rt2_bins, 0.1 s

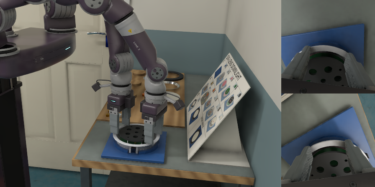R 524 -60 59, 1 0 -100, -17 -98 -1, 63. L 401 -39 62, 0 0 -100, 18 98 0, 66. Base. Camera 718 -951 553, -25 90 -36, 96 28 4

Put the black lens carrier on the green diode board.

0 129 128 135 128 128 128 63 126 128 135 128 128 128 64 128 128 128
